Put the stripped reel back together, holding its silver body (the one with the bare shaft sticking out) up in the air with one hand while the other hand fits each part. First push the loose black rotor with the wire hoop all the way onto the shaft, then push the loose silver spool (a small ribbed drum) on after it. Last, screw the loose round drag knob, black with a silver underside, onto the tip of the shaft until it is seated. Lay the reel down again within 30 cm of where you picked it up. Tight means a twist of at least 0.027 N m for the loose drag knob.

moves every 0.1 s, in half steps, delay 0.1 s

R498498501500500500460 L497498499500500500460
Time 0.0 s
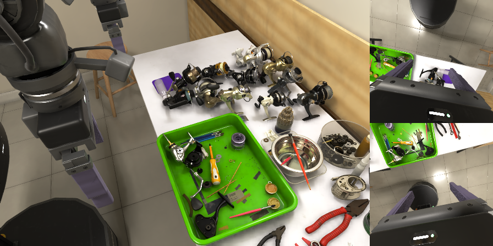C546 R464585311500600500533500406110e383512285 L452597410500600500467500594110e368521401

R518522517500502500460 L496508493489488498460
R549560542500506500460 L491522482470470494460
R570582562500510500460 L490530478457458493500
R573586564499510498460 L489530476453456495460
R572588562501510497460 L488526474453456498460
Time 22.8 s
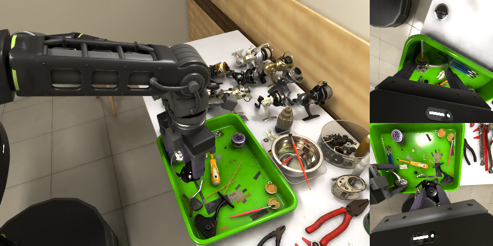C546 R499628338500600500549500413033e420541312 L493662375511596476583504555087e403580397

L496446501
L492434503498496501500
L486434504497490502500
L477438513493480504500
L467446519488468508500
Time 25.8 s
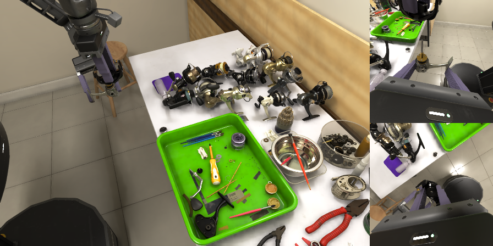C546 R441611409504599510498510401033e389526336 L426640422534563430406515468087e353534442

hold
L501498497
R499498496 L502498496
hold
R499498496
hold
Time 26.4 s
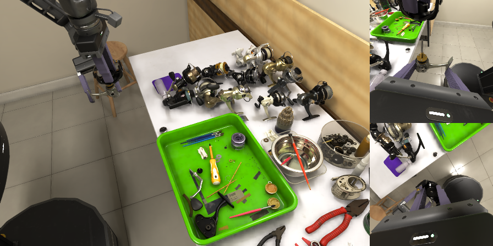C546 R441611409503599510498510401033e389526336 L426640421534563430406515468087e353534442

L499498498
R491498508
R475498528502498499500
R463498541
R462496544503498501500
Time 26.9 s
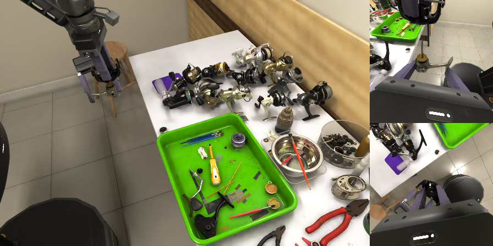C546 R438611414504599510499510401033e388526338 L427640421534563430406515468087e353535442

R469502537503498501500
R480510528503498501500
R486520519
R494526509
R498522501
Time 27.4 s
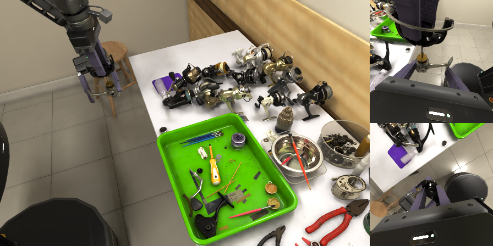C546 R432614422503599511500511401033e386530343 L426640421534563430406515468087e353535442

hold
R499500498
hold
hold
R499502498
R501506497
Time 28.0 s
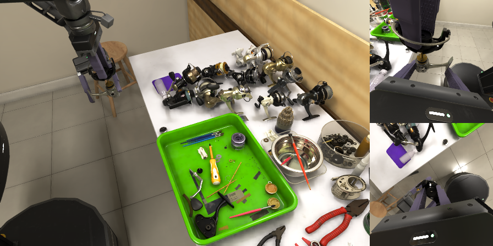C546 R432617423503599512500512401033e386531344 L426640422534563430406515468087e353535442

R501510497
R499512498
R499508498
hold
hold
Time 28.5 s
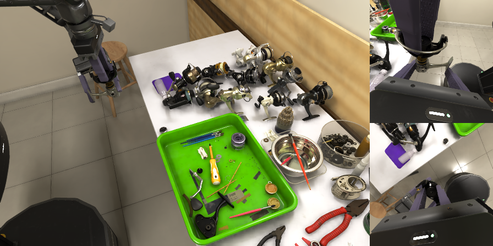C546 R432620423503599512500512401033e387531345 L426640422534563430406515468087e353535442

R499512498
R498526501
R498528501
R501522502502500499500
R500518500
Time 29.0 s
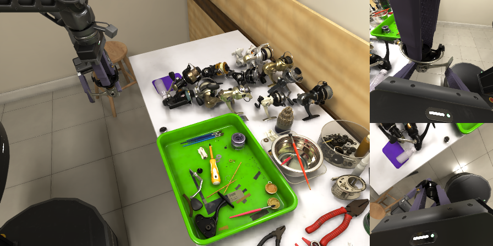C546 R432625424503599512500512401033e387533346 L426640422534563430406515468087e353535442

R499514498
hold
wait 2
R499502498
R499506498
R499508498
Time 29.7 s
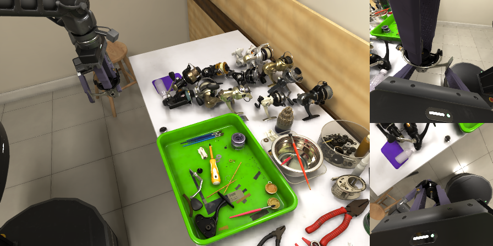C546 R432628424503599512500512401033e388534347 L426641422534564430406515468087e353534442

R499510498
hold
hold
hold
R497508499
hold
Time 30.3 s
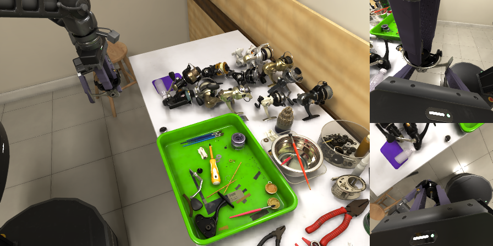C546 R432628424503599512500512401033e388534347 L426641422533564431406514468087e353535442

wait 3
R496504498
R498500497
R496498498
R496496498
hold
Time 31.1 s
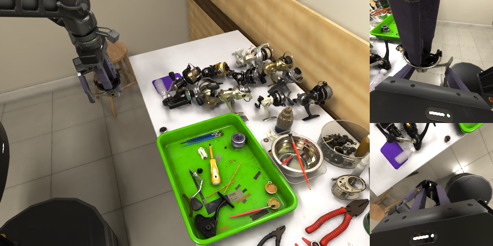C546 R432628424504599512500512401033e388534347 L426641421533564431406515468087e353534442

hold
hold
R497500499501498502510
R497500499501498502508
hold
hold
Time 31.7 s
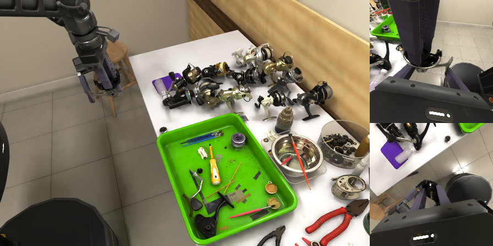C546 R432628424503599511500511401033e388534347 L426640422534563431406515468087e353534442

hold
hold
hold
hold
R498474494500500500513
R499450491
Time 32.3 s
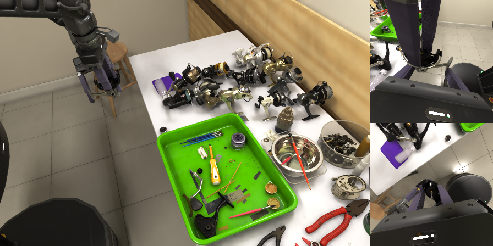C546 R432628424503599512501512401041e388534347 L427640421534563430406515468087e353535442

R504438488
R515440483
R534448480501498497500
R552460473499492496500
R569476467498476494500
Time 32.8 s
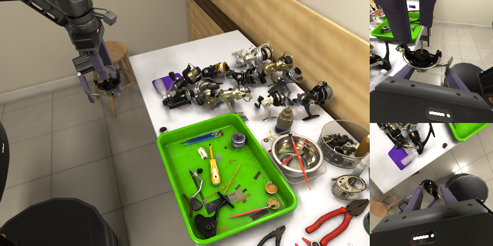C546 R436614421504599512501512401054e388530342 L426640422534563430406515468087e353535442

R580490464496460491500
R582500465495442484500
R581504466494428480500
R581506466492420477500
R579508467491416475500
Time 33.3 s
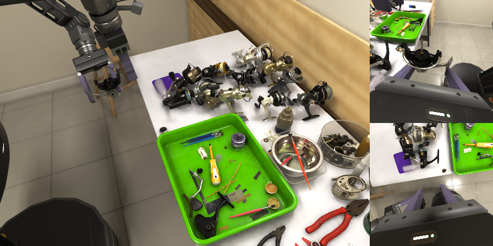C546 R457611412510599511545506411054e398533339 L427640422534563430406515468087e353535442

R578510470488414474500
R577512468485414474500
R579516467481414474500 L499498498
R579518467478416474500
R577522468478416474500
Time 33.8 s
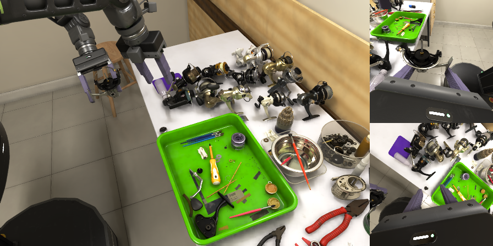C546 R482616403525596511596478482054e408539333 L426640422534563430406515468087e353535442

R577524468476416475500
R579526467474418474500
R578528470471420474500
R578532470468418473500
R579534467468420473500
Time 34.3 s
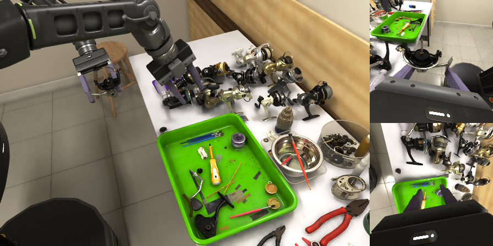C546 R502623395536592512576463553054e416545330 L426640422534563430406515468087e353535442

R579536467465422473500
R577540468464422474500
R574542470462426475500
R568546472465434475500
R553550479472448480500
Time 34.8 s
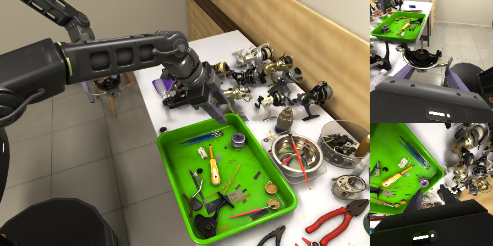C546 R524634387548587513508481598054e424559327 L426640422534563430406515468087e353534442

R539554484478462485500
R522556490486476490500
R509554496494488494500
R502534496
R499510498
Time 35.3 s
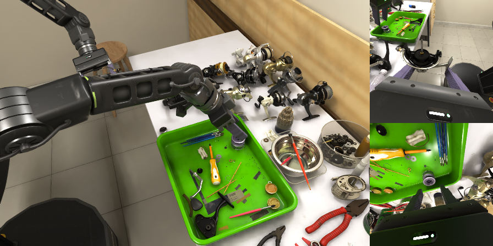C546 R534649383554583514475500597054e428574328 L426640421534563430406515468087e353534442

hold
hold
hold
R501516497
R502532496
R499536496
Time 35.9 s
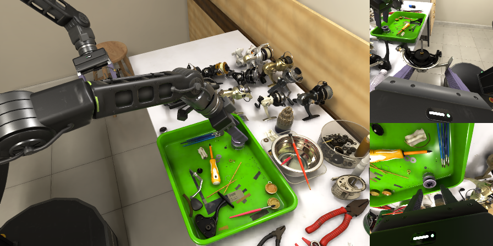C546 R534652383554583514475500597054e428576328 L426640421534563430406515468087e353534442

R498530497
R498522497
R498518497
hold
hold
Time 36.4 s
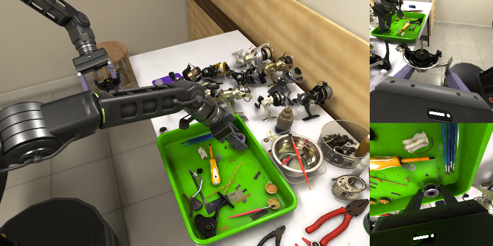C546 R534660383554583514475500597054e428582329 L426640421534563430406515468087e353534442

hold
hold
R499498498500500500460
R499498498500500500460
R496498498500500500460
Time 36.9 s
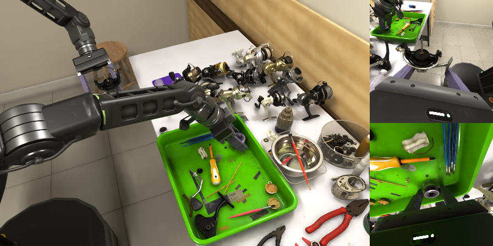C546 R535661383554583514475500597054e428583329 L426640421534563430406515468087e353534442

R496498498500500500460
R498498497502500499460
R498498497502500499490
R498498497500500500490
R496498498500500500490
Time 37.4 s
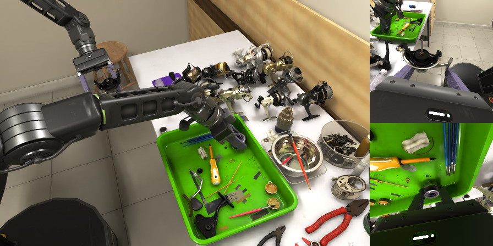C546 R535661383554583514475500597042e428583329 L426640421534563430406515468087e353535442

hold
hold
hold
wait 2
R499474498
R497450499
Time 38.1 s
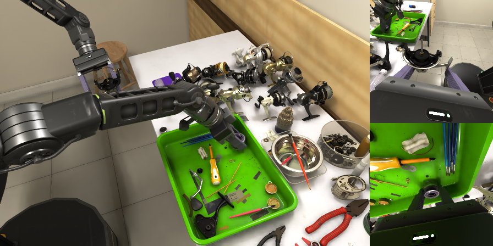C546 R534660383554583514475500597042e428582329 L426640421534563430406515468087e353535442

R494434499
R490428499
R477424505500498500500
R460424512
R440428518500498500500
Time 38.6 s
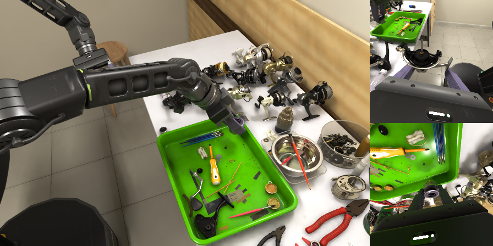C546 R531642384554583514475500597042e427568327 L427640421534563430406515468087e353535442

R421434526503496501500
R405440534503496501500
R396444538503496501500
R389448539503494501500e440424504
R388452540503494501500e438432505
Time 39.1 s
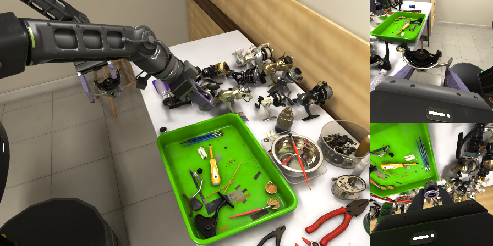C546 R507625393555582519471497596042e416541324 L426640422534563430406515468087e353535442

R388458540503496501500e442444502
R386462542503496501500e443452501
R384466543502494499500
R383468544502494499500
R383474544504494499500
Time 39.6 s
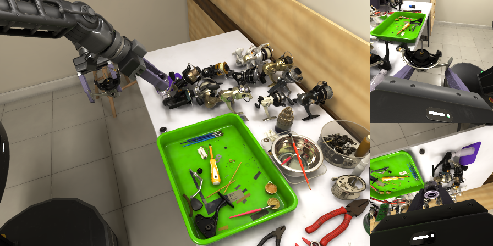C546 R476614405554580524466495594042e399525324 L426640421534563430406515468087e353535442

R384480543504494499500
R383484544
R382488542502496499500
R382492542503494498500
R389494539504494499500
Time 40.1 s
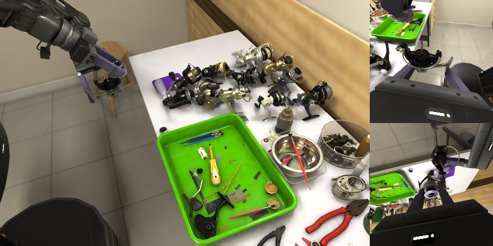C546 R444610418554579529461492592042e384518326 L426640422534563430406515468087e353535442

R433498522
R477500505500498500500
hold
hold
R500510500
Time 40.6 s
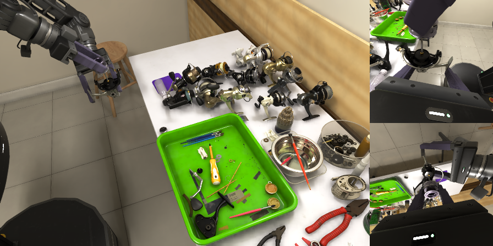C546 R432609422554578531459492591042e379517327 L427640421534563430406515468087e353535442

R502524503
R502526503
R500522500
R499512498
hold
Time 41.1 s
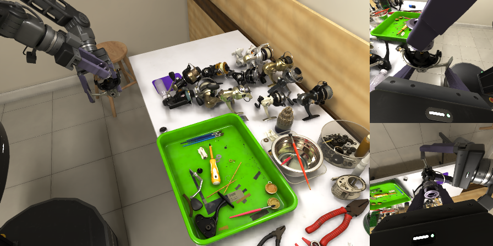C546 R433616423554578531459492591042e379519331 L426640422534563430406515468087e353535442

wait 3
R501504497
R501508497
R501510497
R499510498
R499506498
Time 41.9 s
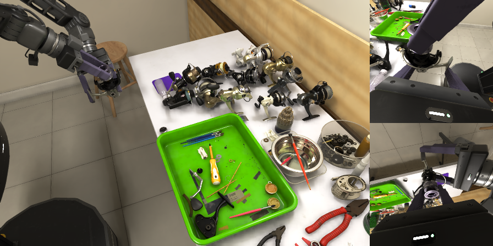C546 R433617423554578531459492591042e379519332 L426640422534563430406515468087e353535442

hold
hold
R499512498
R500524500
R500524500
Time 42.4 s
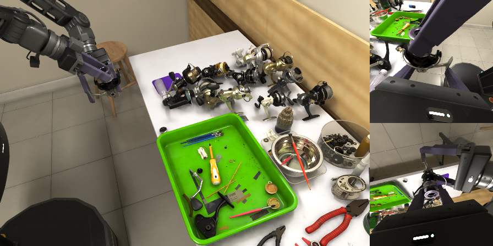C546 R433620423554578531459492591042e379520334 L426640421534563430406515468087e353535442

R500518500
R499508498
hold
hold
hold
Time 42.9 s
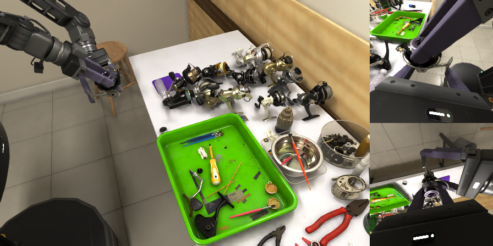C546 R433624424554578532459492591042e379521335 L426641422534563430406515468087e353535442

R499504498
R499506498
R499510498
R499512498
R499512498
R499514498
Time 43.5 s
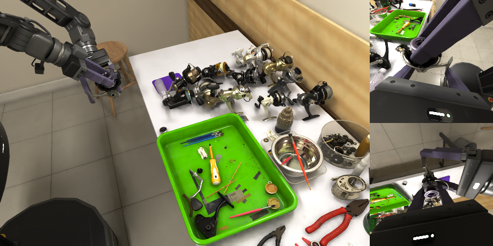C546 R433624424554578532459491591042e378522336 L426641422533564431406514468087e354535442

hold
hold
hold
R498504497
R498500497
R498498497
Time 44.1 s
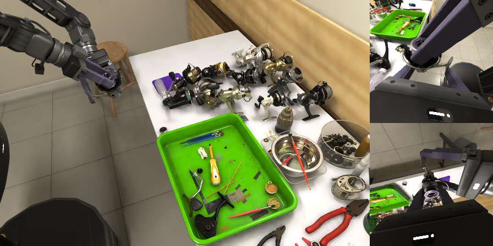C546 R433625424554578532459492591042e378522336 L426641422533564431406514468087e354535442

R499496498
R499498498
hold
hold
R499500498501500502510
R499500498501500502507
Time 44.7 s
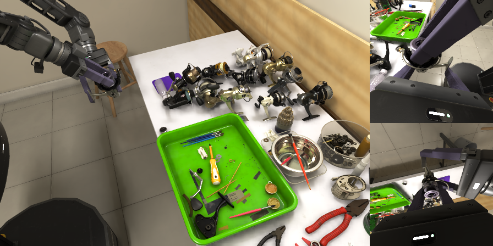C546 R433624424554578531459492591042e379521336 L426641421534563430406515468087e353535442

hold
hold
hold
hold
hold
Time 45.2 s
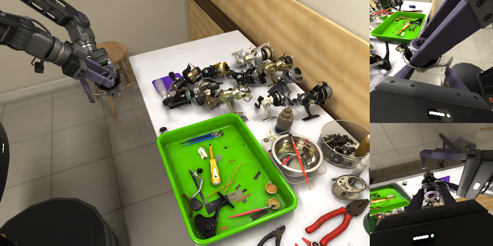C546 R433624424553579532459491591049e379521336 L426640421534563430406515468087e353535442

hold
R498474494500500500493
R499450491500498500500
R505440489502488499500
R514446486500478500500
R532462479497472507500
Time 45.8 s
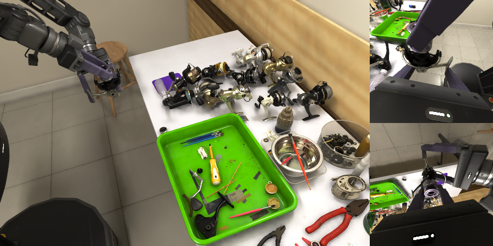C546 R434614423551578535454491588043e380518329 L426640422534563430406515468087e353535442

R547480474497470514500
R566500466495484525500
R581518459491502537500
R586536453482528545500
R587546450477550549500
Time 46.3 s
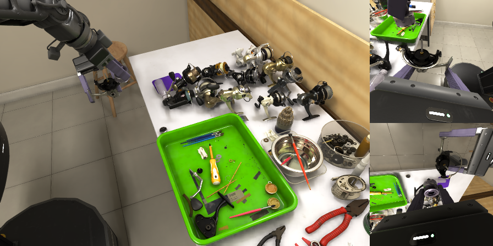C546 R452614414528590534448484584043e398522317 L427640421534563430406515468087e353535442

R578554451474558544500
R568560455472556538500
R553568465477546527500
R540578474482534517500
R522584483488520508500
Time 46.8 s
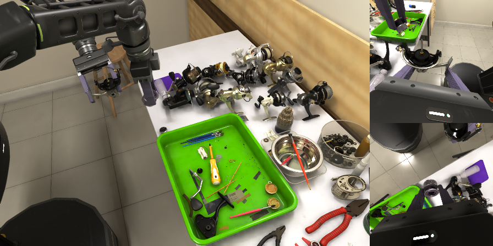C546 R470631403502600504498496600043e415547333 L427641422534563430406515468087e353535442

R511586491494508502500
R504582495
R501574497
R499544498
R499512498
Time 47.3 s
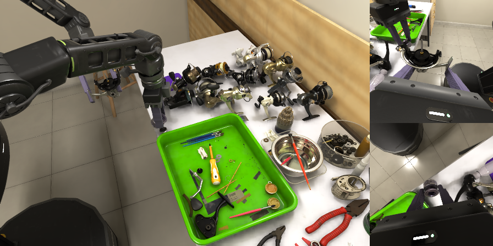C546 R472654401500600499504501600043e419563339 L426640422534563430406515468087e353535442

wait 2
R499498498
hold
R499498498500502500490
R499498498500502500490
R498498497500500500490
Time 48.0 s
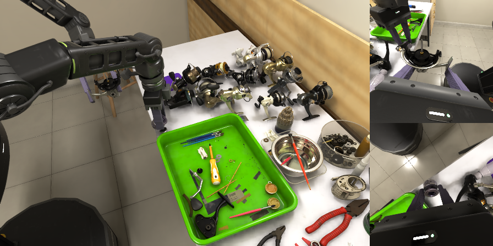C546 R473654401500600500504500600043e419564339 L426640422534563430406515468087e353535442

hold
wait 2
R499498498
hold
hold
R499464498
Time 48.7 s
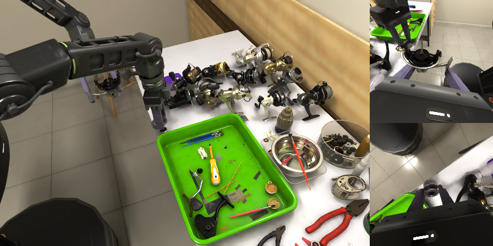C546 R473654401500600499504501600042e419564340 L426640422534563430406515468087e353535442

R499428498
R496410498502498499500
R490408499502496496500
R478408507504494492500
R467410515507488486500
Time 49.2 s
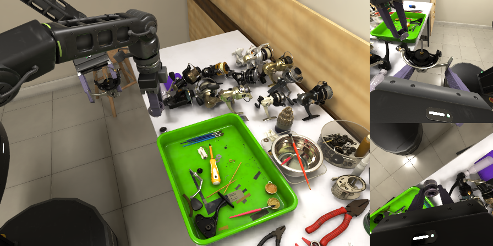C546 R472636402502600501503499600042e417554337 L426640421534563430406515468087e353535442

R452416525512482475500
R437422532514478467500
R426430537515474461500
R420440538515472457500
R418456540513474458500
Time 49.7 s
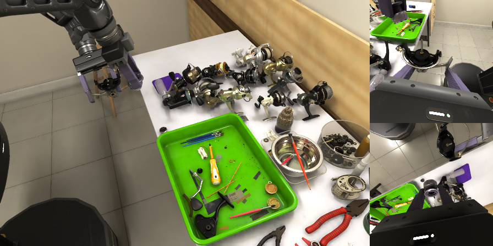C546 R458614410526595515483490598042e402528327 L426640422534563430406515468087e353535442

R420468538510476460500e420454495
R428482533507480467500
R437492527505486478500
R451504520503494486500
R462508515
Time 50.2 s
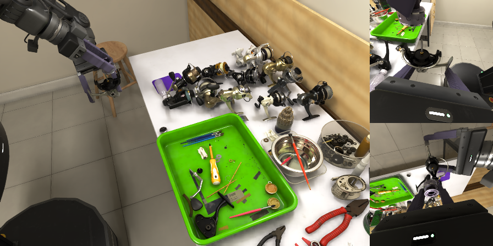C546 R436607421552580531459491591042e381517326 L426640422534563430406515468087e353535442

R478506507
R491500501500498500500
R498498497
hold
R501500497
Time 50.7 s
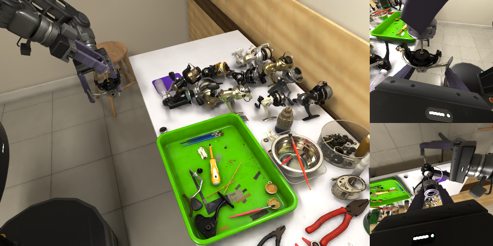C546 R432609423553579532459492591042e380517327 L426640421534563430406515468087e353535442

R499512498
R499522498
R500524500
R500522500
R501514497
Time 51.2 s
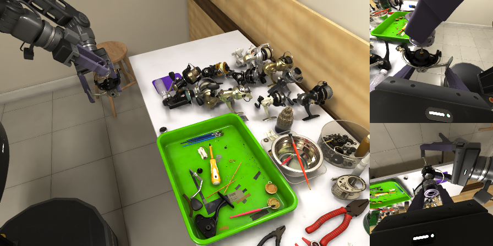C546 R432613423553579531459492591042e380518329 L426640422534563430406515468087e353535442

hold
hold
hold
R499502498
R500506500
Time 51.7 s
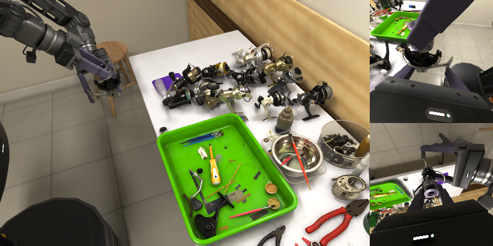C546 R433615423553579531459492591042e380518330 L426640422534563430406515468087e353535442

R500508500
R499508498
R498506497
hold
hold
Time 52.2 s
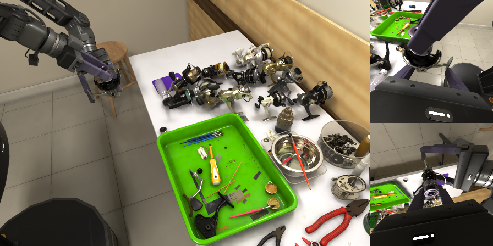C546 R433617423553579531459492591042e380519331 L426640422534563430406515468087e353535442

hold
R498512501
R498524501
R498524501
R500518500
R499508498
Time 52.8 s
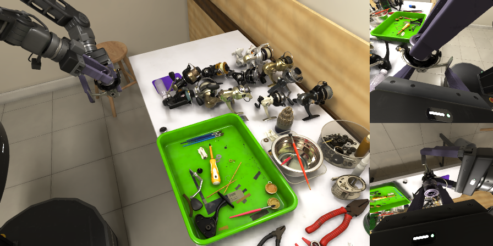C546 R433621424553579531459492591042e380520334 L426640422534563430406515468087e353535442

hold
hold
hold
R499502498
R499506498
R499508498
